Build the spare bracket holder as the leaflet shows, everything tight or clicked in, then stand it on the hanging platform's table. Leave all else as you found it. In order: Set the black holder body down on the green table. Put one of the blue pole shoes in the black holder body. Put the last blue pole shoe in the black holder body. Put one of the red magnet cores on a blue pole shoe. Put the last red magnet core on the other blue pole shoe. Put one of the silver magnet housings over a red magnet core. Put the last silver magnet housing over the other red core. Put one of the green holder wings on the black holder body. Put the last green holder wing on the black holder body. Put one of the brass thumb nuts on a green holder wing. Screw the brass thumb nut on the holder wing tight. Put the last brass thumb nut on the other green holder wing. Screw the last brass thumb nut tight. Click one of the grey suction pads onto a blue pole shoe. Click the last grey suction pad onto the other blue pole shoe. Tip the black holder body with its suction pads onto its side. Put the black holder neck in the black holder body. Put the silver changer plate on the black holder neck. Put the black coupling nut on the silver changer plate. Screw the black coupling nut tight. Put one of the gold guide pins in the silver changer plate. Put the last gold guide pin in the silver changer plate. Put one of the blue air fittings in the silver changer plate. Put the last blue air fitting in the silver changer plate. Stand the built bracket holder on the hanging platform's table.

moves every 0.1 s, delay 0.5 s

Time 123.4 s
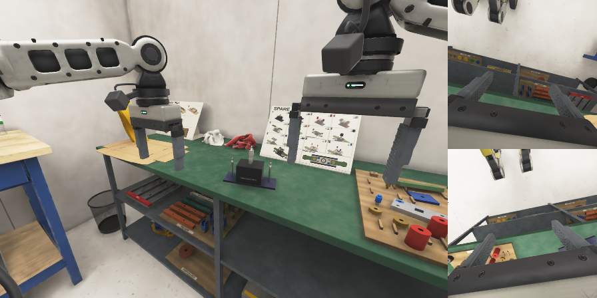C519 R541528308500600500415500552110e581506257 L463540341500600500415500552110e407499297 E532519

hold
E491504
E467514
E433527
E401541
E378550
E369554
E375551
E397543
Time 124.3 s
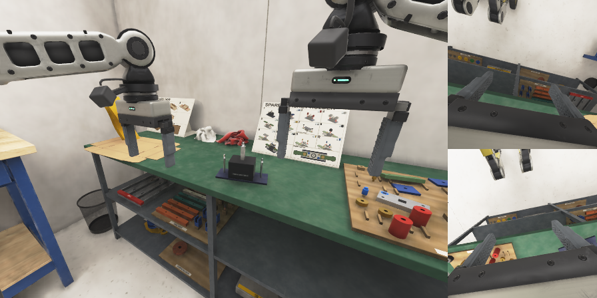C523 R526527313500600500407500536110e574504270 L444538333500600500407500536110e396497280 E522523

E431529
hold
hold
hold
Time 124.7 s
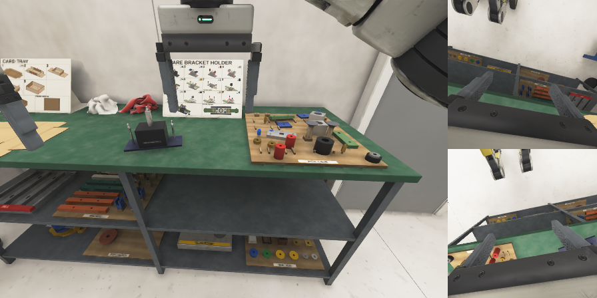C536 R476521315500600500402500482110e540499304 L396533289500600500402500482110e384492219 E490536

hold
hold
hold
hold
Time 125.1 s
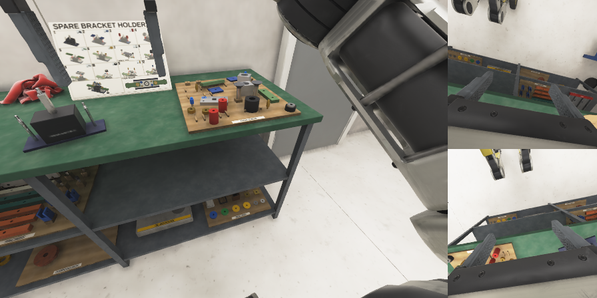C540 R461520310500600500406500465110e526497310 L387531270500600500406500465110e387490200 E480540

R500498500 L500498500
R500493500e500493500 L500493500e500493500
R500486500e500486500 L500486500e500486500
R500481500e500481500 L500481500e500481500
R500476500e499478499 L500476500e501478500
R500474500e499477498 L500474500e501477501
R500478500e500478499 L500478500e500479500
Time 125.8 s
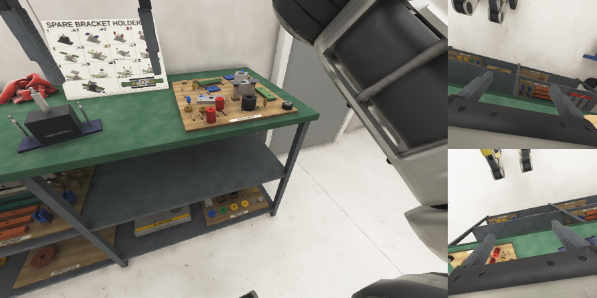C540 R461519310500600500406500465110e526496310 L387531270500600500406500465110e387489199 E480540

R500481500e500480500 L500481500e500480500
R500480500e500480500 L500481500e500480500
R500480500e500480500 L500480500e500480500
R500481500e500480500 L500481500e500480500
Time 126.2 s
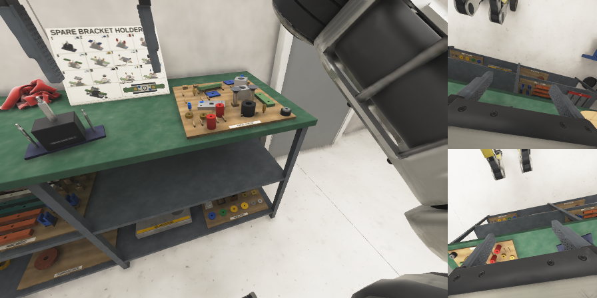C540 R461518310500600500406500465110e525495310 L387530270500600500406500465110e387488199 E480540

R500481500e500481501 L500482500e500481500
R500480500e500481500 L500481500e500481500
R500481500e500481500 L500481500e500481500
R500481500e500481500 L500480500e500481500
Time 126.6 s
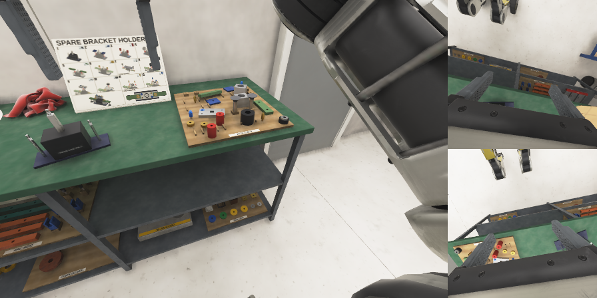C540 R461518310500600500406500465110e525496309 L387530270500600500406500465110e387490199 E480540

R500482500e500481501 L500481500e499481500
R500486500e502483503 L500486500e498482499
R500492500e502489503 L500493500e498489499
hold
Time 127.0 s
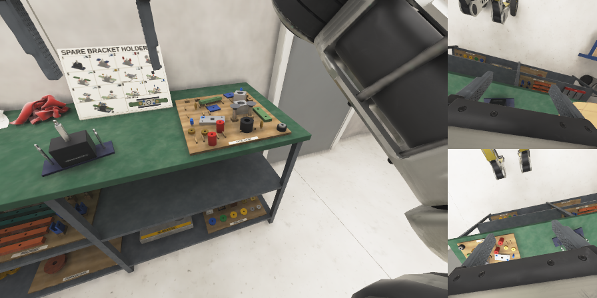C540 R461518310500600500406500465110e525496310 L387530270500600500406500465110e387489199 E480540

hold
R500500500
hold
hold
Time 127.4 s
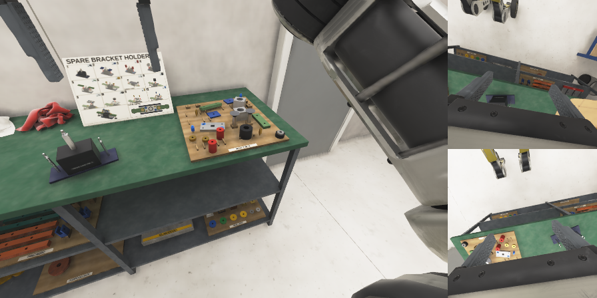C540 R461520310500600500406500465110e526497310 L387532270500600500406500465110e387491199 E480540

hold
L498501501501500501500
L496504502502501501500
L494507502503502502500e500502496
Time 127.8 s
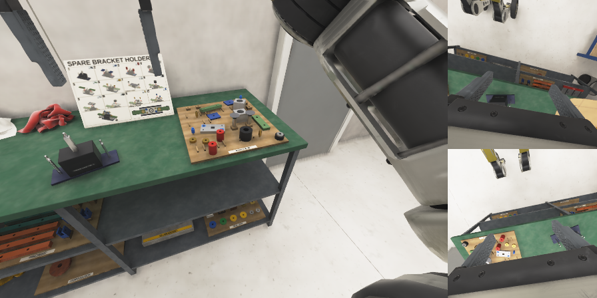C540 R461520310500600500406500465110e526497310 L387532270500600500406500465110e387491199 E480540

L491509504504503503500e500503494
L489511505506505505500e498505493
L487513507507506506500e497507491
L486515508508507506500e497508490
L485517510509509507500e497510489
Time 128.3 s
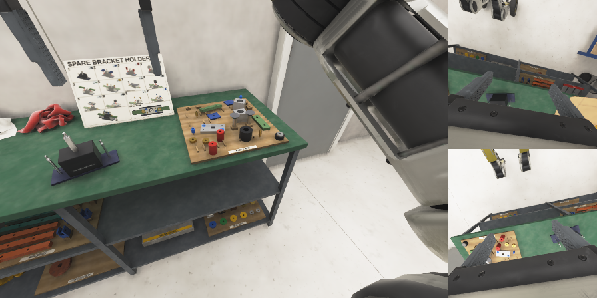C540 R461520310500600500406500465110e526497310 L385534271498600504406499467110e387491198 E480540

L486518511510511509500e496512488
L488520513511514510500e496514488
L491520516512517510500e496515488
L496519519513519511500e495518488
